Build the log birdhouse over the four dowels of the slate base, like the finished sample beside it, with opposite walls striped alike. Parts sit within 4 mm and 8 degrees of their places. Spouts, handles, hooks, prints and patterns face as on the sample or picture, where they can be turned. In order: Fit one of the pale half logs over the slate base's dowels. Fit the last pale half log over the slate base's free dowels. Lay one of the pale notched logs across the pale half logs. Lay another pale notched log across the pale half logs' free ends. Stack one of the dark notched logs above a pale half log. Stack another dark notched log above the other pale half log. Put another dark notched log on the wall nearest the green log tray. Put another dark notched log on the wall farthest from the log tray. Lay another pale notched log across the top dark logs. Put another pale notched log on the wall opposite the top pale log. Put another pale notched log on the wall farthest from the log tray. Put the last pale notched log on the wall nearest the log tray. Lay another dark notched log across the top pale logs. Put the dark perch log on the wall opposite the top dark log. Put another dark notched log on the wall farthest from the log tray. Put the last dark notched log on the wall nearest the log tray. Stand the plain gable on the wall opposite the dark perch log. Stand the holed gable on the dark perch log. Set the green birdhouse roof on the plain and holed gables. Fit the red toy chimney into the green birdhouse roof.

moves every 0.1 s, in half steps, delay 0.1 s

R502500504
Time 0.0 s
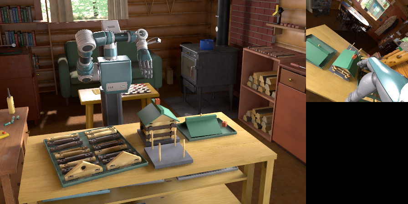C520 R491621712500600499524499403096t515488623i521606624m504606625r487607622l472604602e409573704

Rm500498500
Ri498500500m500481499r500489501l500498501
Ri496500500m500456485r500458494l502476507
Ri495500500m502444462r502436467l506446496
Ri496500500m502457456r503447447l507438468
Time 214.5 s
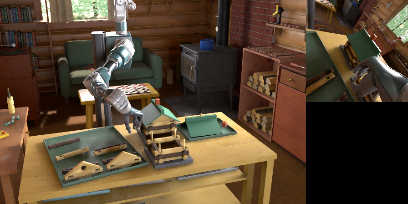C520 R471669624504600502563496577026t514526624i524567625m506567625r490540566l478539559e422624675

R448506500500540500500
R449506498501540503500
R449506498501538503500
R447508497500538500500
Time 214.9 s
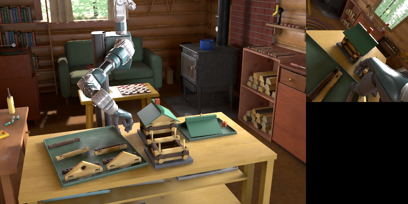C520 R460670623503600502583496556026t514526624i524567625m506567625r490540566l478539559e412628682

R447508497500540500500
R447506497499540502500e480518527
R448506500499540502500e487526527
R448508500500540500500
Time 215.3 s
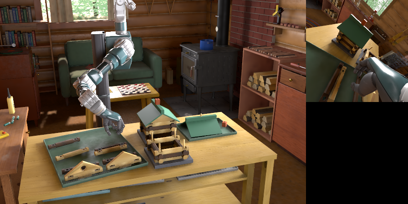C520 R448672622503600501595497530026t514526624i524567625m506567625r490540566l478539559e405631689

R449508498500540500500
R447506497499540502500e492518523
R447506497499540502500e500524522
R449508498502540501500e500520519
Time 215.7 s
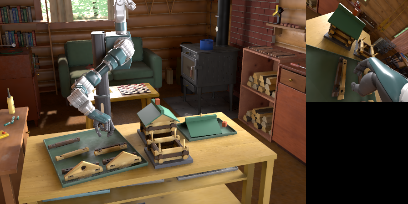C520 R436674621503600501600497501026t514526624i524567625m506567625r490540566l478539559e401636697

R449508498502540501500
R449506498499540502500
R446506498499540502500
R446506498499540502500
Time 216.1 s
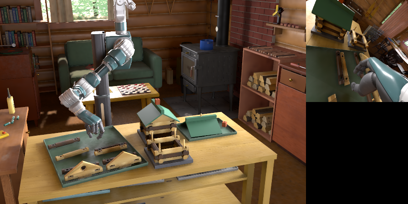C520 R425675620502600501596498472026t514526624i524567625m506567625r490540566l478539559e399640704

R449506498500538500500
R449506498500538500500
R449506498500540500500
R451508499499540502500
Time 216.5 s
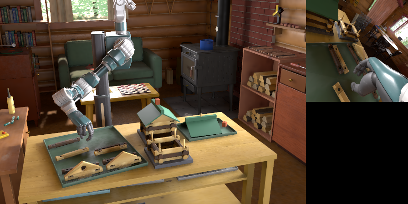C520 R414677619502600501584498446026t514526624i524567625m506567625r490540566l478539559e396641710

R453512498499536502500
R461516498500530500500
R467524500502524501500
R476530501501520503500
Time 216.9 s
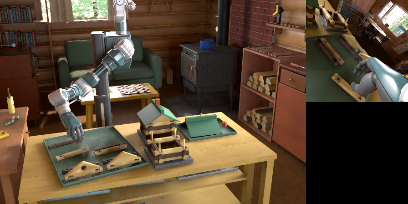C520 R403680618502600501568499426026t514526624i524567625m506567625r490540566l478539559e394643714

R483534501499514502500
R492536502500508500500
R496530502500504500500
R501516503
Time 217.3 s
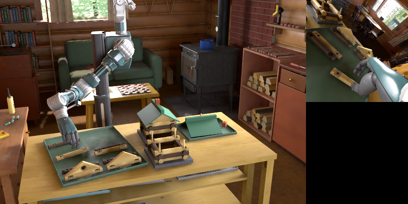C520 R399687618502600501559500419026t514526624i524567625m506567625r490540566l478539559e395645716

hold
hold
hold
hold
R501510503
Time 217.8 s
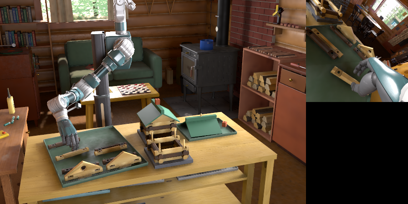C520 R399689618502600501559500419026t514526624i524567625m506567625r490540566l478539559e396645716

R502520504
R502528504497500501500
R502528504
R502524504
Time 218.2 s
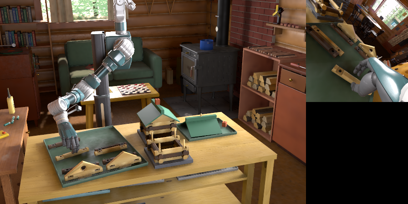C520 R399693618502600500559499419026t514526624i524567625m506567625r490540566l478539559e397647716

R502518504
hold
hold
hold
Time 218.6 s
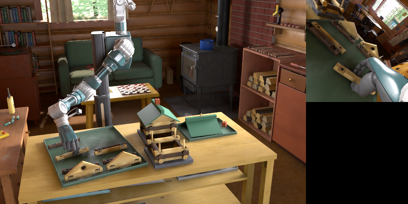C520 R399697618502600500559499419026t514526624i524567625m506567625r490540566l478539559e398648717

R501500503t501502500i500498500m501498500
R502502501t501504500i500496500m501496500
Rm500496500
Rt500503500i500496500m500495500
Rt500498500i500496500m500498500
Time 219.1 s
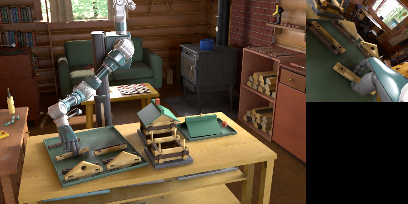C520 R399697618502600500559499419020t515529624i524564625m506564625r490540566l478539559e398648716

R502496504t500501500i499500500m500499500
R504480505t501508498i499498499m500498499r500500498l501501499
R505462503t501516496i499497499m499495498r500500497l501500497
R511450502500498500500t501516495i500494498m499493497
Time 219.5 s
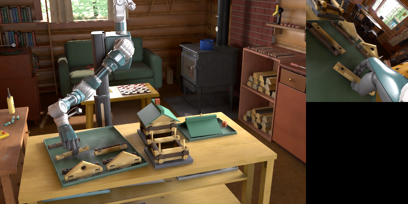C520 R399693618501600500559499419018t515530624i523564625m506563625r490540564l479539558e397647717

R516448498500496500500i500493498m499492497r500500497l501500497
R523450498500494500500t501514496i499492498r500500497l501500497
R527454496500494500500
R532460495500492500500r500500497l500500498
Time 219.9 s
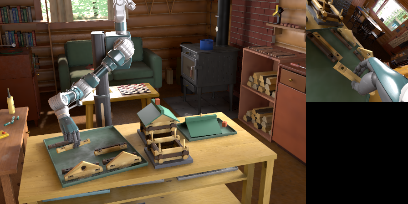C520 R403683617501600500562499421017t515531624i523563625m506563625r491540561l480539555e395644715

R537466495500492500500
R542470494500490500500r500501497l500501498e512492467
R546474492500488500500
R551480491500486500500
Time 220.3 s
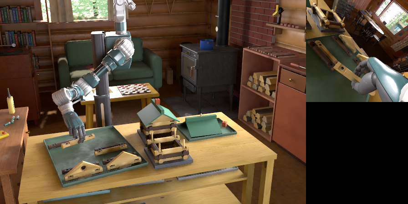C520 R409677615502600500566499425017t515531624i523563625m506563625r491541558l479540553e395643713

R556486491500484500500r499501498l500501499
R566488490500482500500
R579488489500480500500
R596488488500476500500
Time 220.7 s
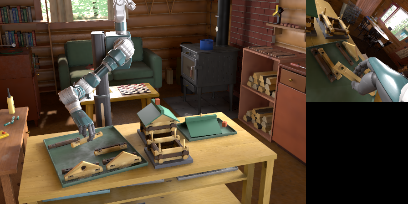C520 R424674612501600500576499435017t515531624i523563625m506563625r490542557l479541552e399642706

R607488489500472500500t500514496r500502499l500501499
R615486491500468500500
R617486493500468500500
R615486496500470500500
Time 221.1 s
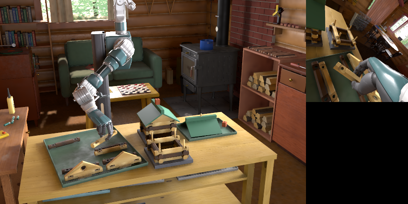C520 R444672609501600501587499451017t515531624i523563625m506563625r490543556l478542551e404641698

R614486500500470500500
R615486503500468500500
R615486506500468500500
R616486509500470500500
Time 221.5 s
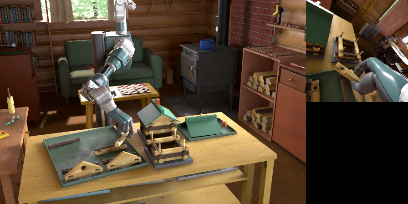C520 R467669608501600501596500472017t515531624i523563625m506563625r490543556l478542551e414638688

R616486513501470498500
R615486517501470498500
R614486519500468500500
R613486521500468500500
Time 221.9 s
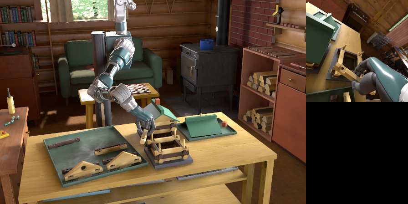C520 R491666610501600502600499493017t515531624i523563625m506563625r490543556l478542551e426636678

R612486525500470500500
R610488529498472499500
R605488530499472497500
R585490527501476498500
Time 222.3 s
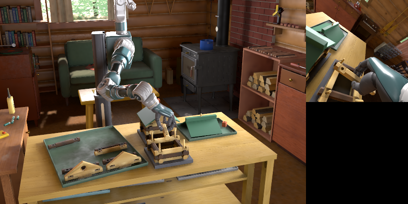C520 R515663614500600501599499515017t514531624i523563625m506563625r490543556l478542551e440631671

R564496523500482500500
R546506518498488499500
R532516513498492499500
R520522510
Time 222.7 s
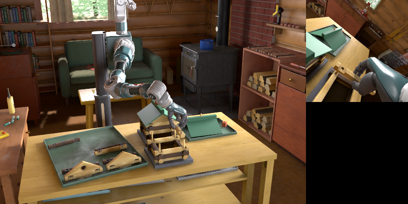C520 R528664618501600501596499528017t514531624i523563625m506563625r490543556l478542551e451627668

R512524508500498500500
R504518505
R501510506
hold
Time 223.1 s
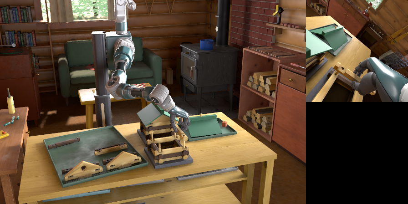C520 R529668618501600501596499529017t514531624i523563625m506563625r490543556l478542551e452627668

hold
hold
R501502506499498497500
R501506506
R501510506498498499500
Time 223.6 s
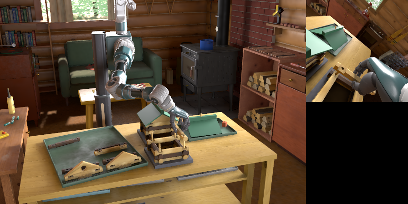C520 R529668619501600501596498530017t514531624i523563625m506563625r490543556l478542551e452628668

R501512506498500499500
R501514506498500499500
R501512506
R499508504
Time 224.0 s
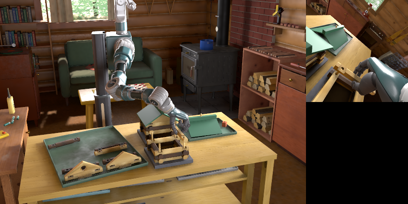C520 R529671619503600500595497530017t514531624i523563625m506563625r490543556l478542551e452630669

hold
hold
hold
R502512504
R499526504
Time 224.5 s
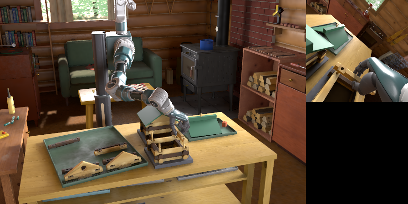C520 R529671619503600500595497530017t514531624i523563625m506563625r490543556l478542551e452630669

R497538505
R497538505e509504501
R498532503
R498522503
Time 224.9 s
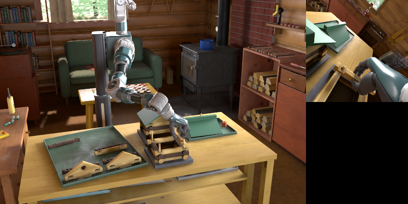C520 R529678619503600500595497530017t514531624i523563625m506563625r490543556l478542551e452632670

R499514504
R499508504
hold
hold
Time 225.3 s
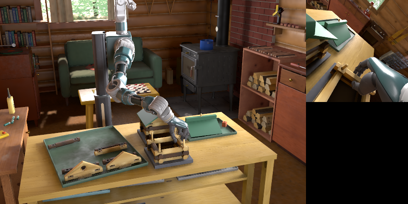C520 R529681619503600500595497530017t514531624i523563625m506563625r490543556l478542551e452632670

Rt500507499i500496499m500496499
R501500503t501500500i500499500m500499500
Rt500499500i500501500m500501500
Rt500498500i500502500m500502500
Rt500498500i500502500m500502500
Rt500498500i500502500m500502500
hold
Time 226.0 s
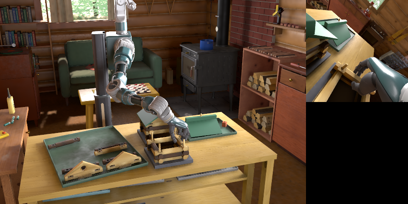C520 R529681619503600500595498530022t515529624i523566626m506565626r490543556l478542551e452632670

R501496506
R501480506i500501500m500501500r500499502l500499501
R498464506t500499500r500496504l500498505
R494454506500502500500r500499505l500499504
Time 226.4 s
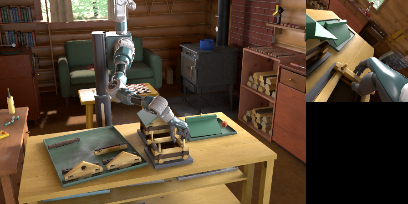C520 R529679619503600500595497530025t515527624i523567626m506567626r490543557l478541551e452631670

R490454505500506500500r500499503l501498504
R485456505500508500500r500501505l501499504
R481462504502510501500l501499504
R473468504502512501500
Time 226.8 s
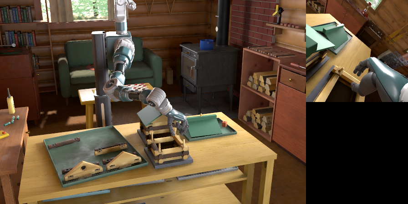C520 R526669619503600500597497526026t514527624i523568626m506567626r490541562l479539557e447631670

R469474504499514502500r500500502l500500502
R463482505499518502500
R460486503500520500500r500499501e463506509
R455492504500520500500r500499501
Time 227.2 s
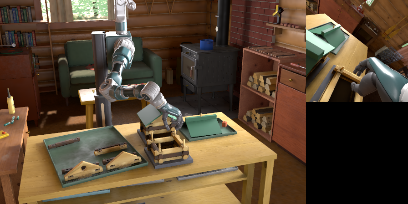C520 R520665619502600500599498517026t514526624i523568626m506567626r490541565l479539559e442632672

R450496503500522500500
R443504503500526500500
R436508504502530501500
R427510503501534503500
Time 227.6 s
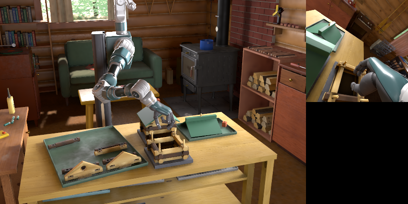C520 R509664619503600500600497500026t514526624i523568626m506567626r490540566l478539560e432636676

R421510501499536502500
R417512503500538500500
R417512503500538500500
R419512504502538501500
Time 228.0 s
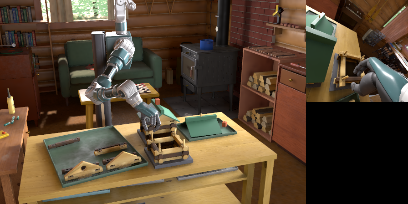C520 R492666619502600500597498474026t514526624i523568626m506567626r490540566l478539560e420641685

R420510503502538501500
R420512503500538500500
R418512502499538502500
R417512503502536501500
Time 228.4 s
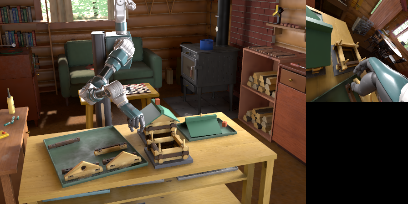C520 R475668619502600500586498449026t514526624i523568626m506567626r490540566l478539560e411645696

R420512503502536501500
R424512503500536500500
R430512502500534500500
R440512504500528500500
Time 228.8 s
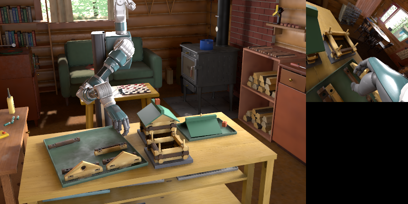C520 R457671620502600500569499428026t514526624i523568626m506567626r490540566l478539560e404648706

R450514503500522500500
R457520503500520500500
R463526502502518501500
R470530502502514501500
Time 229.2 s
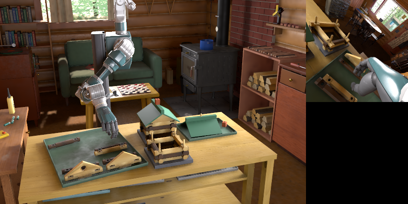C520 R445675620502600501553499415026t514526624i523568626m506567626r490540566l478539560e401650714

R476534504499512502500
R483540504499508502500
R489542502500506500500
R494540501500504500500
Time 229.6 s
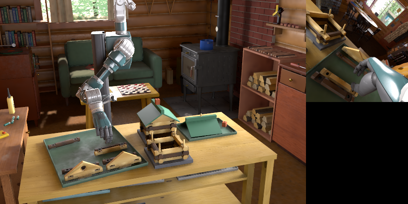C520 R440682620502600501547500412026t514526624i523568626m506567626r490540566l478539560e402652717

R496532502
R499520502
R501508503
R502502504
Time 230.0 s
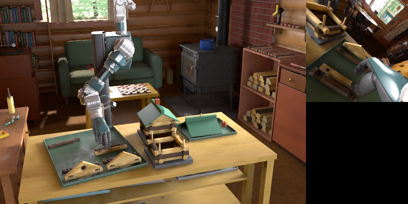C520 R439689620502600501546500411026t514526624i523568626m506567626r490540566l478539560e403654719

hold
hold
hold
R503510502
R502518504
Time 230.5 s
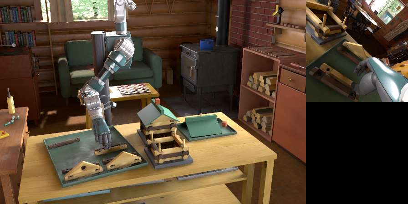C520 R439689620502600501546500411026t514526624i523568626m506567626r490540566l478539560e403654719

R502522504
R502518501
R505510496
R508502491
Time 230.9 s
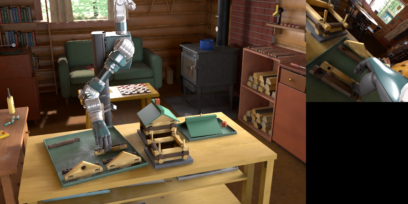C520 R439693620502600501546500411026t514526624i523568626m506567626r490540566l478539560e404655719

R511502486t501500500
R514502483
R515502481
R513502480
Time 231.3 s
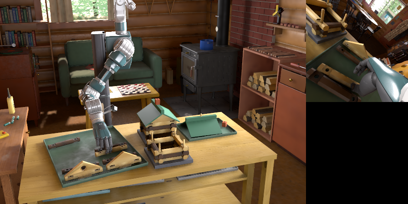C520 R440693617502600501546500411027t515525624i523568626m506567626r490540566l478539560e405655716

R513500480
R514502483
R509502489498502499500
Rt500502501
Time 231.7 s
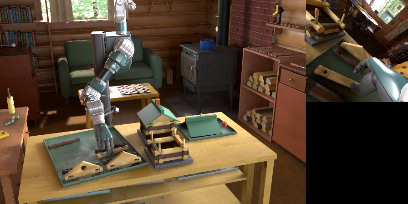C520 R443693613502600501546500411028t515525624i523568626m506567626r490540566l478539560e407654712

hold
Rt500503500
hold
hold
R505492508500498500500
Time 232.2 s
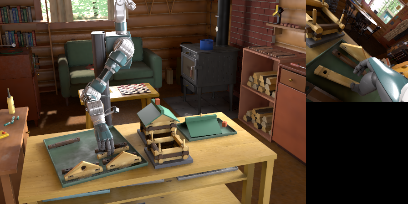C520 R443693612502600501545500411027t515525625i523568626m506567626r490540566l478539560e408654711

R508482513500494500500
R515480524500490500500
R520484535500486500500t500499500
R524490540500486500500
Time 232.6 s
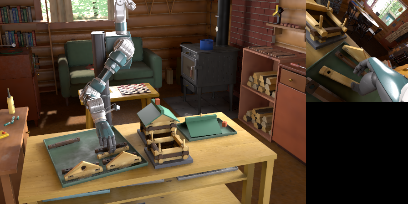C520 R445690615502600501549500413025t515527625i523568626m506567626r490540566l478539560e406654712

R523492534500486500500
R516496523
R508498510500496500500
hold
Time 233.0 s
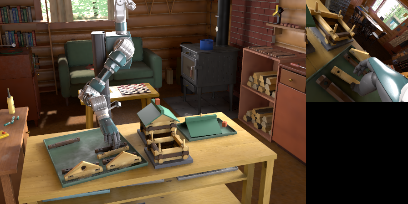C520 R449689620502600501556500417027t515526625i523568626m506567626r490540566l478539560e405654715

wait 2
R502510504
R502520504499498502500
R502528504
R503530502500498500500
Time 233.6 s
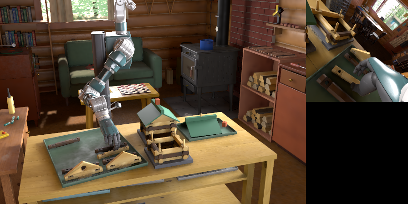C520 R449691620502600501557500418027t515526625i523568626m506567626r490540566l478539560e405654716

R503526502
R501518503
R501510503
hold
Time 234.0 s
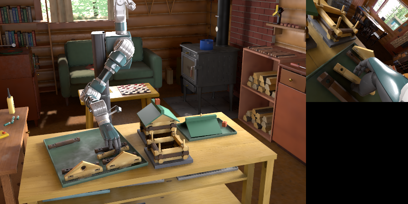C520 R449696620502600501557500418027t515526625i523568626m506567626r490540566l478539560e406656716

hold
hold
R502500504t500506500i500494500m501494500
R502502504
Ri500494500m500494500
